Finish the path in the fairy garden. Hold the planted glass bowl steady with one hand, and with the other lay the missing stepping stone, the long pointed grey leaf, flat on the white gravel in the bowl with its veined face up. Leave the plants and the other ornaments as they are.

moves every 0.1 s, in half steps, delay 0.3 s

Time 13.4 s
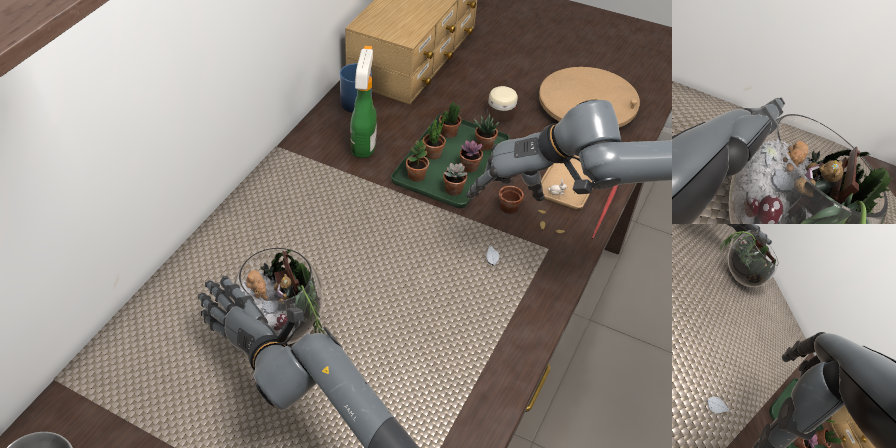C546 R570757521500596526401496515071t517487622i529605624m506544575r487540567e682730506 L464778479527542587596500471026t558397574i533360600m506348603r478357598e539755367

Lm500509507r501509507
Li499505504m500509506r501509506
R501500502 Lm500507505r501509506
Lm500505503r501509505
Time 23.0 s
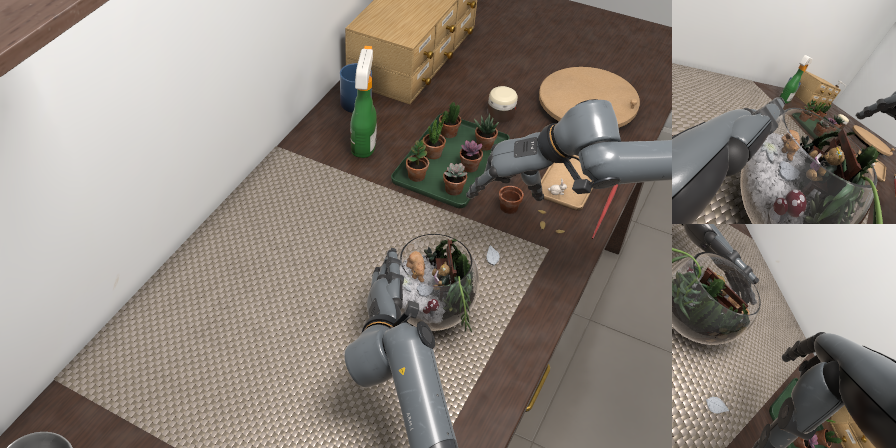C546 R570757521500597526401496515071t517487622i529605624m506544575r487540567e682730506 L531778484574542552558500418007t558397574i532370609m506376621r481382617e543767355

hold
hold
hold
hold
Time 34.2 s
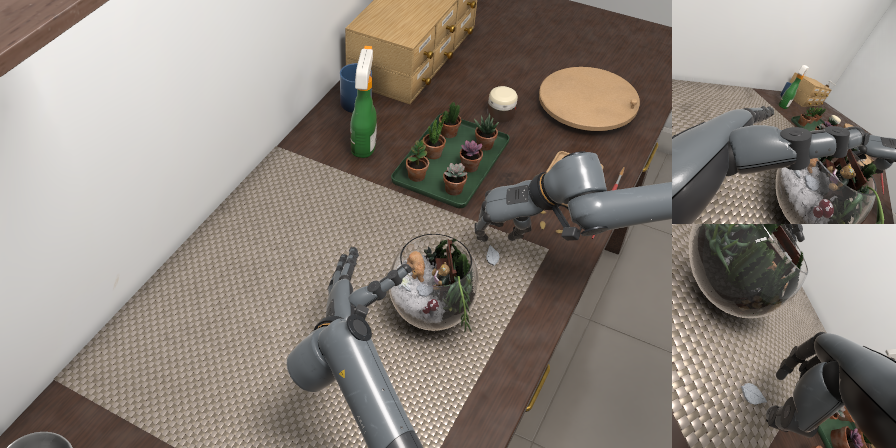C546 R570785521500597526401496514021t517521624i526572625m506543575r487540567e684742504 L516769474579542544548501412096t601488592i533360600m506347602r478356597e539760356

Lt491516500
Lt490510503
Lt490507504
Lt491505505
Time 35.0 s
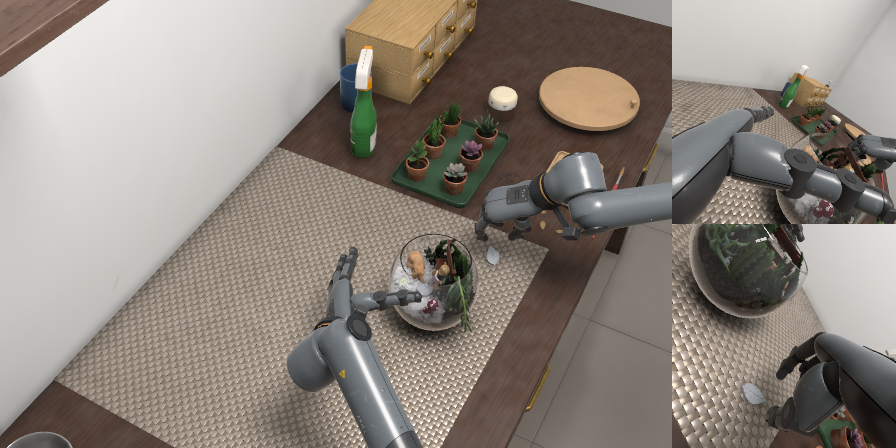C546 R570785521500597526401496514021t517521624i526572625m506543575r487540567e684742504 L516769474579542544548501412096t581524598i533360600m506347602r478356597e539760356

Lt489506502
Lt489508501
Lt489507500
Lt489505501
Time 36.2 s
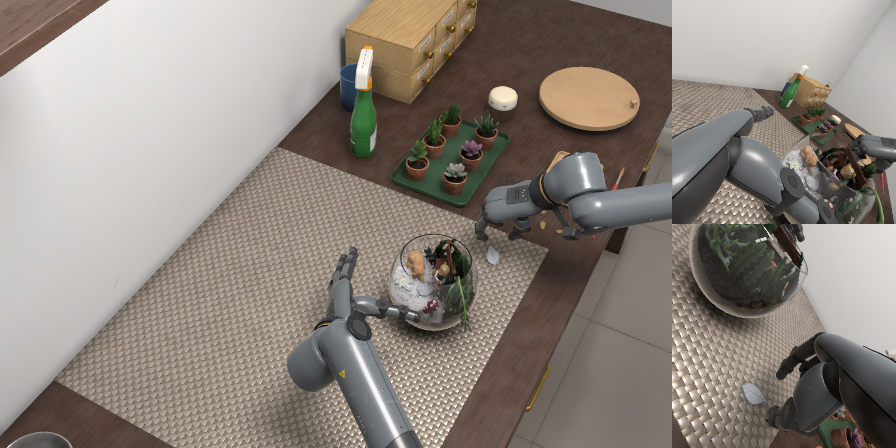C546 R570785521500597526401496514021t517521624i526572625m506543575r487540567e684742504 L516769474579542544548501412096t542532611i533360600m506347602r478356597e539760356

Lt489501500
hold
Lt496501499
hold
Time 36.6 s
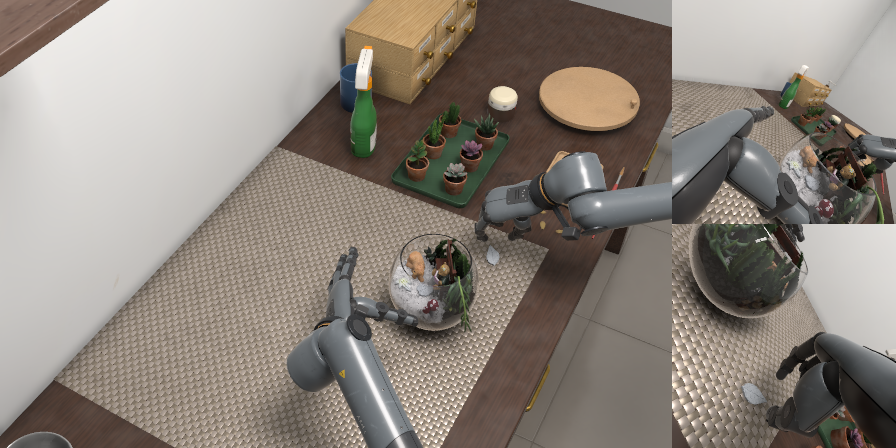C546 R570785521500597526401496514021t517521624i526572625m506543575r487540567e684742504 L516769474579542544548501412096t526530614i533360600m506347602r478356597e539760356

hold
hold
hold
Lt500501500
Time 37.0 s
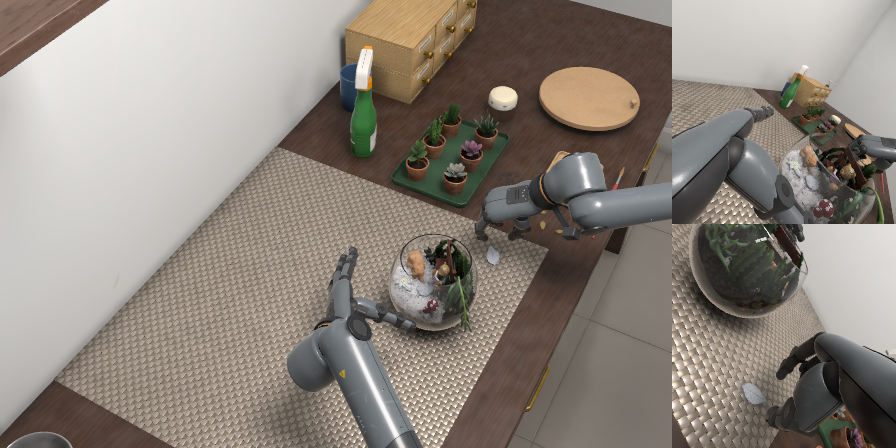C546 R570785521500597526401496514021t517521624i526572625m506543575r487540567e684742504 L516769474579542544548500412096t522531613i533360600m506347602r478356597e539760356

hold
Lt500501500
hold
hold
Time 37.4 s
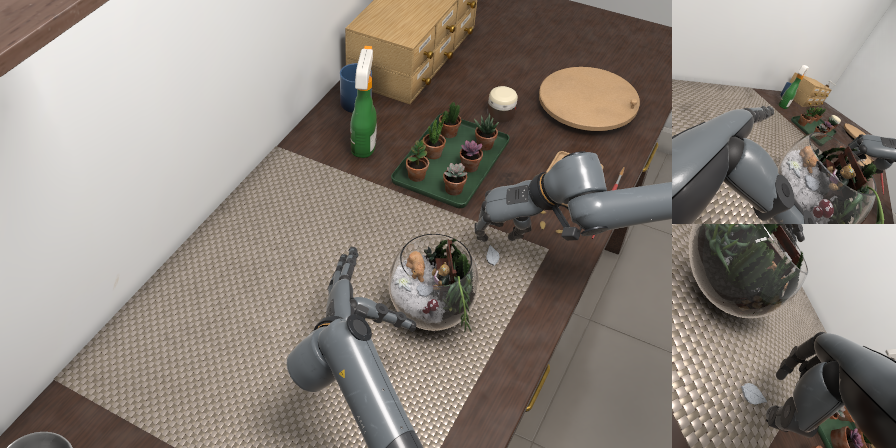C546 R570785521500597526401496514021t517521624i526572625m506543575r487540567e684742504 L516769474579542544548500412096t523529615i533360600m506347602r478356597e539760356

hold
hold
Lt499505497
hold
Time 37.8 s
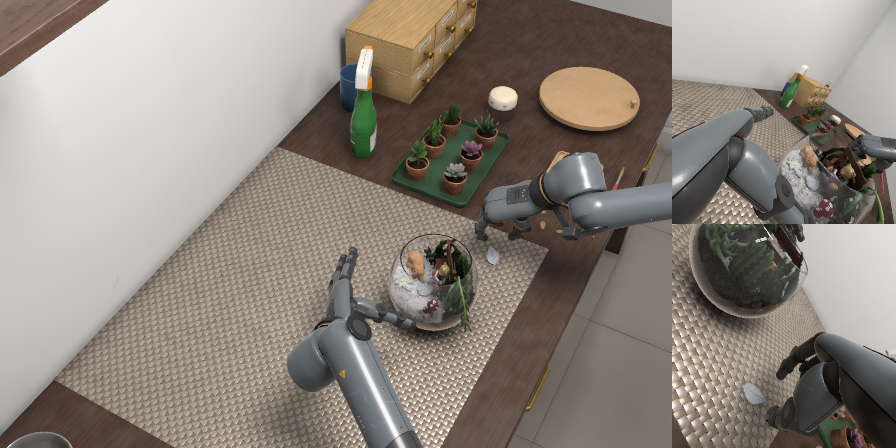C546 R570785521500597526401496514021t517521624i526572625m506543575r487540567e684742504 L516769474579542544548500412096t523526616i533359600m506347602r478356597e539760356

hold
hold
hold
hold
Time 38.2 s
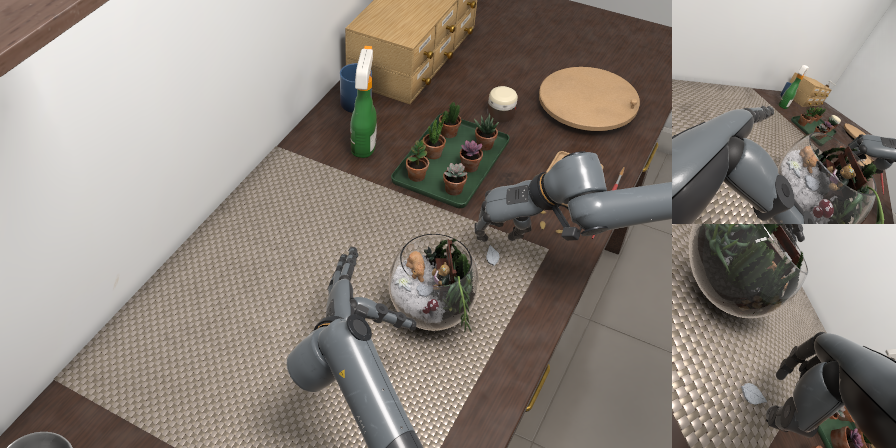C546 R570785521500597526401496514021t517521624i526572625m506543575r487540567e684742504 L516769474579542544548500412096t523529615i533359599m506347602r478356597e539760356

hold
hold
hold
hold
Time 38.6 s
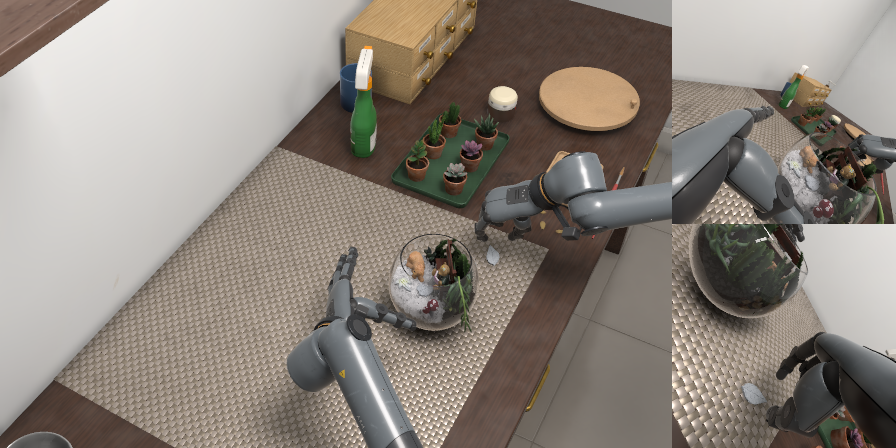C546 R570785521500597526401496514021t517521624i526572625m506543575r487540567e684742504 L516769474579542544548500412096t522529615i533359599m506347602r478356597e539760356

hold
hold
hold
hold
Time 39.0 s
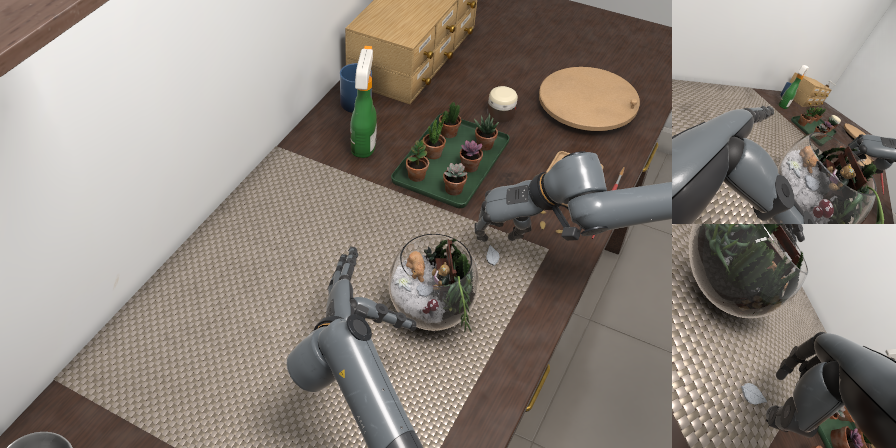C546 R570785521500597526401496514021t517521624i526572625m506543575r487540567e684742504 L516769474579542544548500412096t522529615i533359599m506347602r478356597e539760356

hold
hold
hold
hold
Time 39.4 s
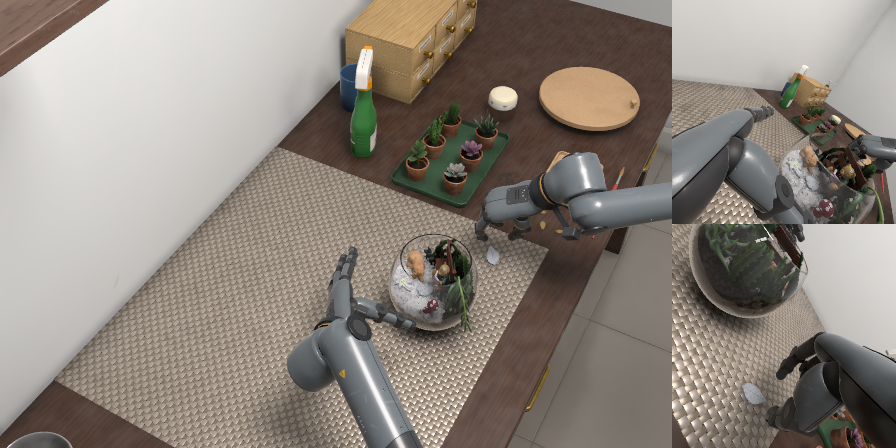C546 R570785521500597526401496514021t517521624i526572625m506543575r487540567e684742504 L516769474579542544548500412096t522529615i533359599m506347602r478356597e539760356

hold
hold
R500514500500508500500
R501530497500516500500
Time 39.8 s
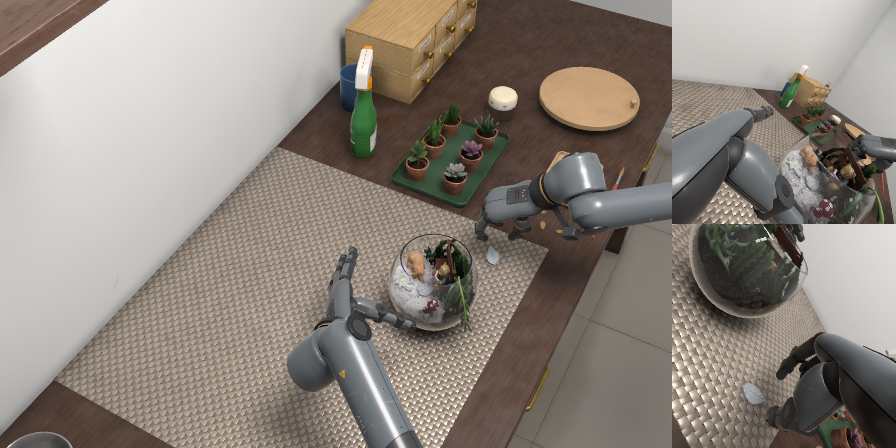C546 R570785521500597526401496514021t517521624i526572625m506543575r487540567e684742504 L516769474579542544548500412096t522529614i533359599m506347602r478356597e539760356

R501536497500514500500 Li500497496
R500536500
R500530500
R500522500
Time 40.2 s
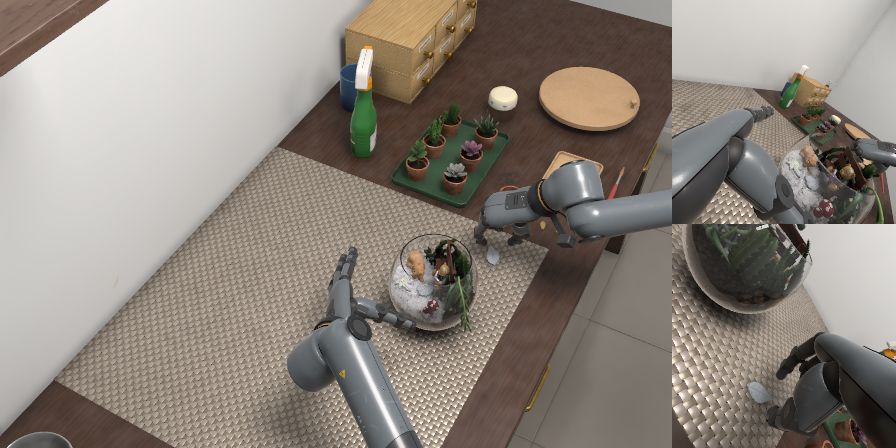C546 R570790521502597525403497522021t517521624i526572625m506543575r487540567e683746503 L516769474579542544548500412096t522529614i533359599m506347602r478356597e539760356

R500518500
R500516500
R502510499
R502510499
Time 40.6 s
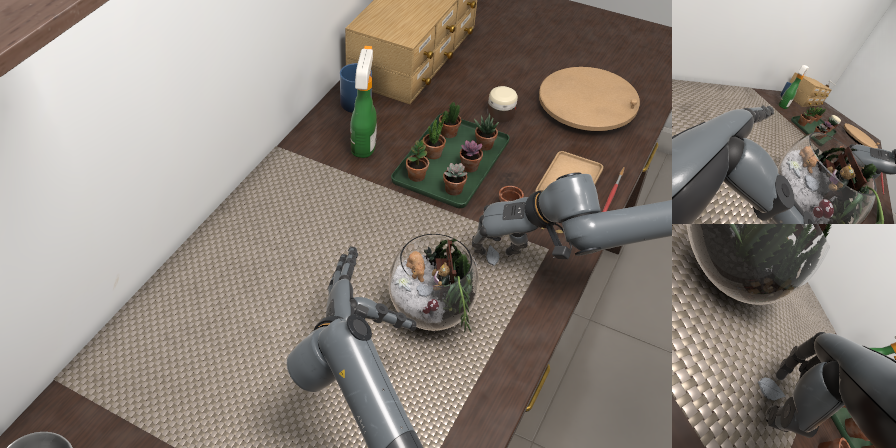C546 R570795521503597526403497522021t517521624i526572625m506543575r487540567e683749502 L516769474579542544548501412096t522529614i533359599m506347602r478356597e539760356

hold
Rt501499500 L498500501
Ri500502500
Rt501501500i500501500
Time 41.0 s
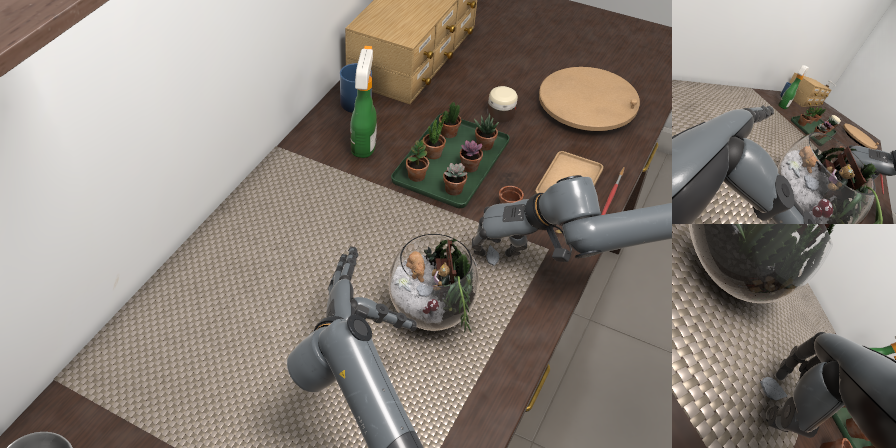C546 R570795521502597526403496522020t516521623i526571625m506543575r487540567e683750502 L516768473579542544548501412096t522529614i533359599m506347602r478356597e539760356

Rt501505500i500497500
hold
hold
Rt500504500i499496500
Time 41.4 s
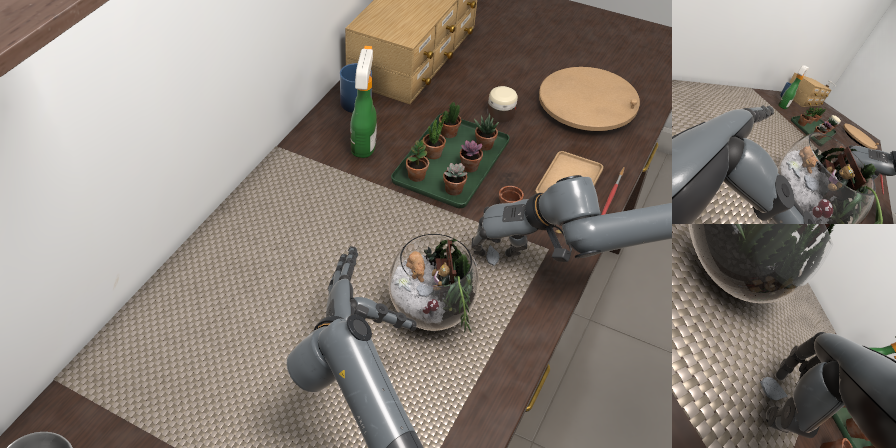C546 R570795521502597526403496522020t516521623i526572624m506543575r487540567e683750502 L516768473579542544548501412096t522529614i533359599m506347602r478356597e538760356

Rt500504500
hold
Rt500504500i499495500
hold
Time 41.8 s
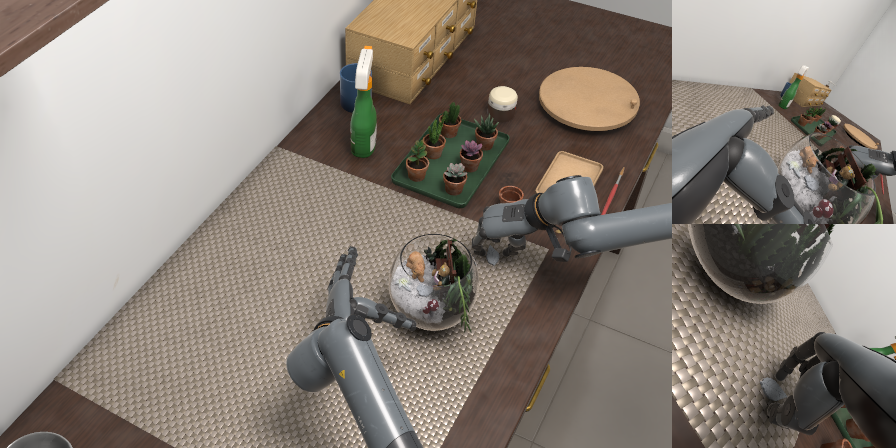C546 R570795521502597526403495522014t517526623i526570625m506543575r487540567e683750502 L516768473579542544548501413096t522529614i533359599m506347602r478356597e538760356

Rt500503500
Rt500503500i499494499
Rt500503500i499493499
Rt500503500
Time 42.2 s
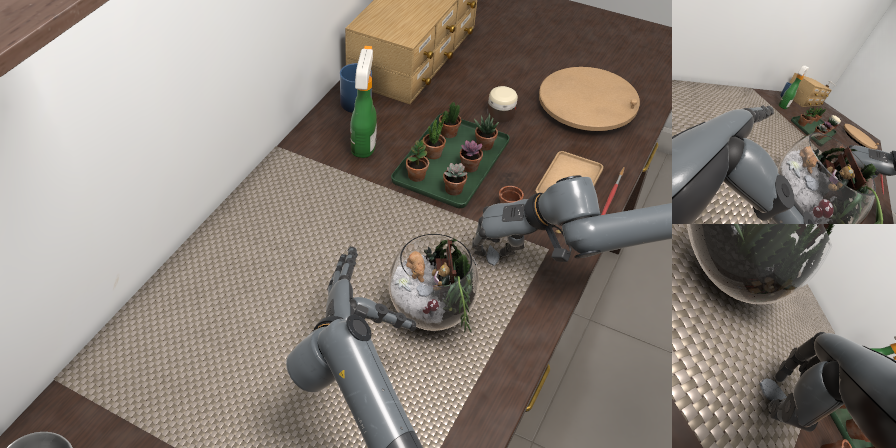C546 R570795521501597526403495522010t517529623i525569625m506543575r487540567e683750502 L516768473579542544548501413096t522529614i533359599m506347602r478356597e538760356

Rt500503500
Rt500503500i499495500
Rt500503500
Rt500504500i499494500
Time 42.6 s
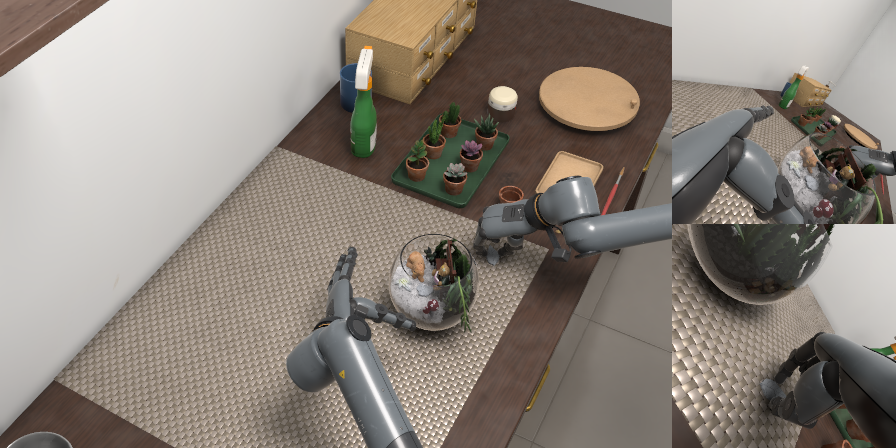C546 R570795521501597526403495522005t517533623i525565625m506543575r487540567e683750502 L516768473579542544548501413096t522529614i533359599m506347602r478356597e538760356

Rt500504500i500499499
Rt500504500
Rt500504500
Rt501504500
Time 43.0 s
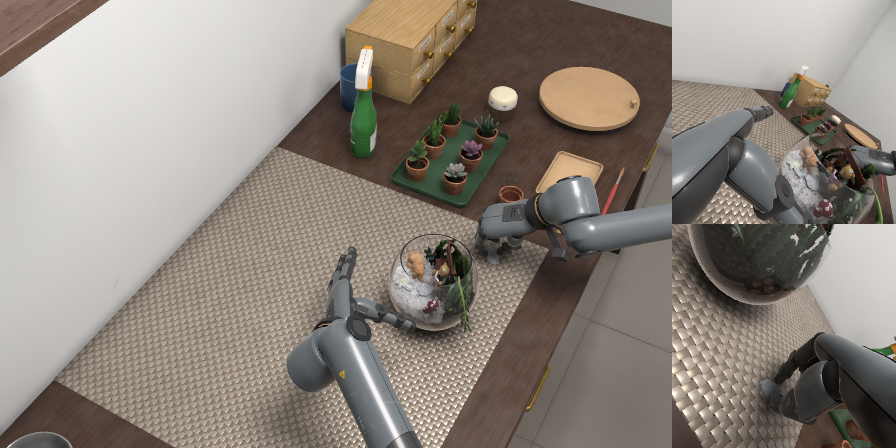C546 R570795521501597526403495522001t516536624i525564626m506543575r487540567e683750502 L516768473579542544548501413096t522529614i533359599m506347602r478356597e538760356

Rt501500500
Rt501504498i500494498m500500498r500500499 Li500497496
Rt501505498i499492498m500500497r500500497
hold
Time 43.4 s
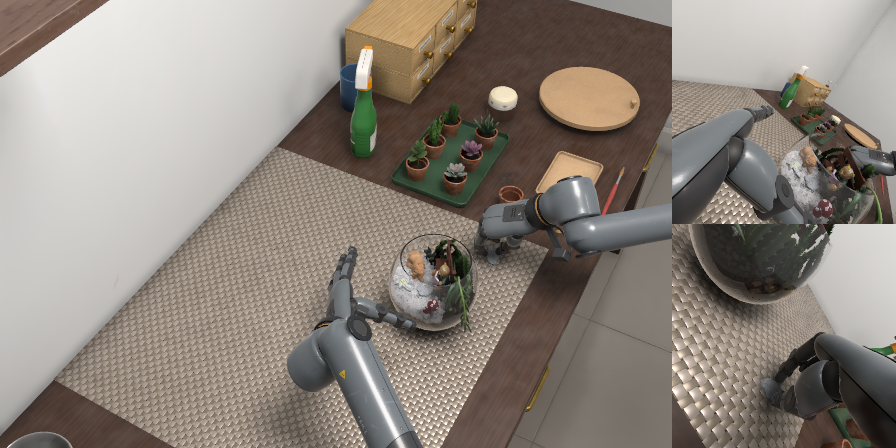C546 R570795521501597526403495522000t516539624i525566625m506543575r487540567e683750502 L516768473579542544548501412096t522529614i533359599m506347602r478356597e538760356

Rm500500497r500500497
Rm500500497r500500497
hold
Rm500500497r500500497 Li500497496
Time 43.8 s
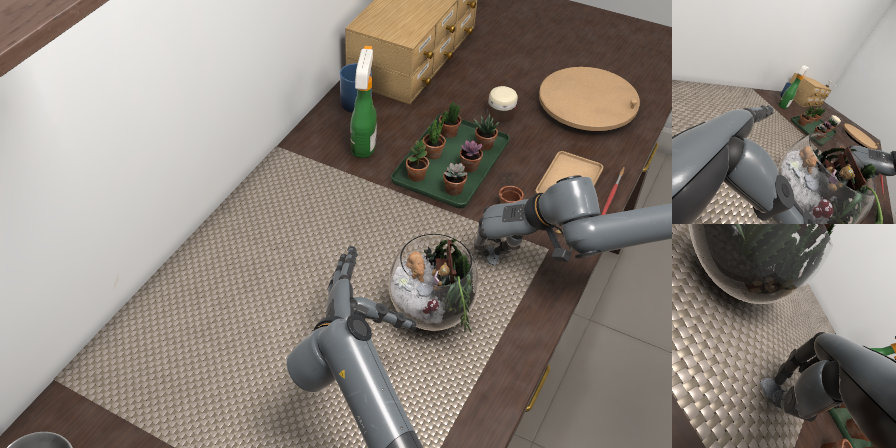C546 R570795521502597526403496522000t516541623i525563624m506543572r487540564e683750502 L516768473579542544548501412096t522529614i533358598m506347602r478356597e538760356

hold
Rm500500497r500501498
Li500497496
hold
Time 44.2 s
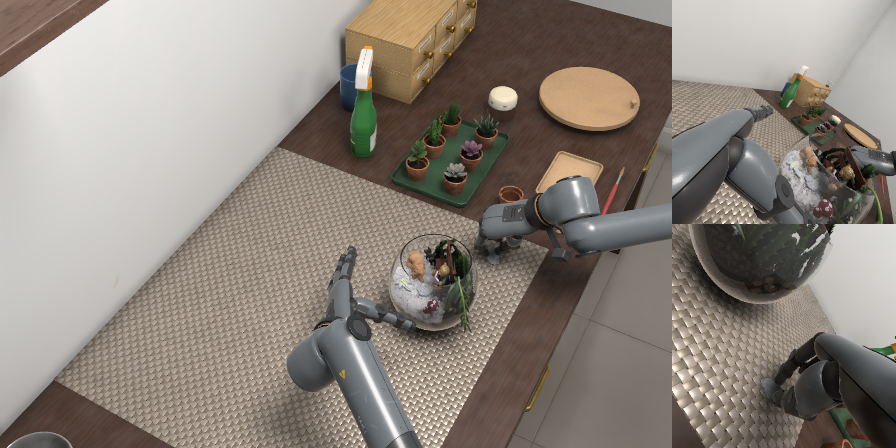C546 R570795521502597526403496522000t516541623i525563624m506544569r487540561e683750502 L516768473579542544548501412096t522530614i533358598m506347602r478356597e538760356

Rm500501498r500501498 Li500499498m500500499r500501502
R503502501t501504498i499494498 L510506508i500499498
R503492501m500501498 L524514517m500500499r500500501
R503484501r500501499 L534520520i500499498m500500501r500499499
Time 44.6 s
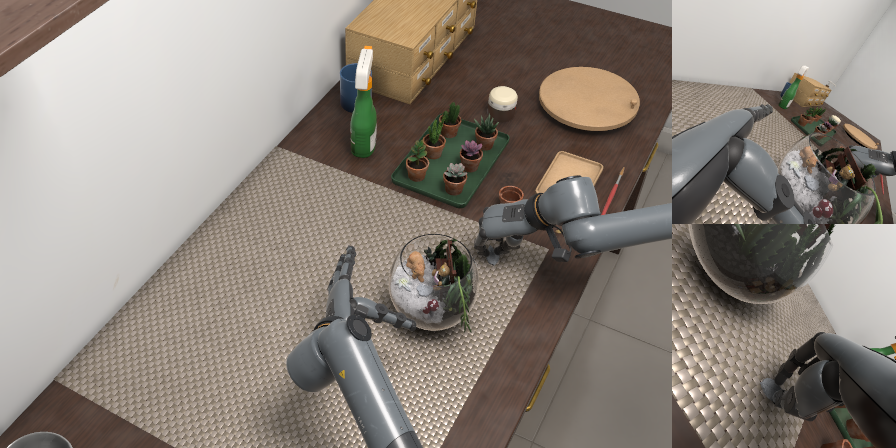C546 R570795521502597526403496522000t516541623i525563624m506544566r487541559e683750502 L516768473579542544548501413096t522530614i533357596m506347602r478356597e538760356

R500478500t501504499m500500499r500501499 L535520519m500501502
R499470498 L535518519i500499498m500501501r500499498
R500464500m500500499 L535518519i500499498m500499499r500499499
R500456500 L536520521i500499498m500499499r500501500
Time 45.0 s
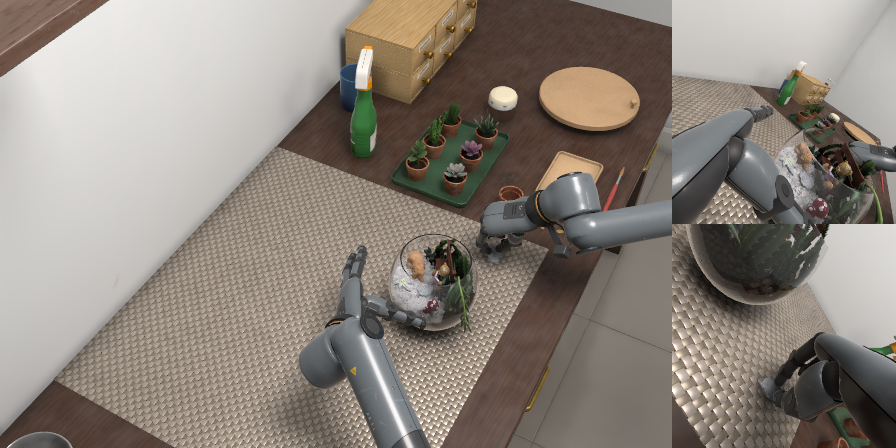C546 R571793521502597526403496522000t516541622i525561624m506545564r487542557e683748502 L521772477579542544548500412096t522530614i533359599m506347601r478356597e540762357

R500450500 L534520520i500499498r500501501e505506507
R500448500t501502499i500498500 L527514518i500499499m500500499
R499452498t501501500i500499500m500500502r500500501 L518508512
R500468500t501500500i500500501m500500503r500499502 L514508510m500501500
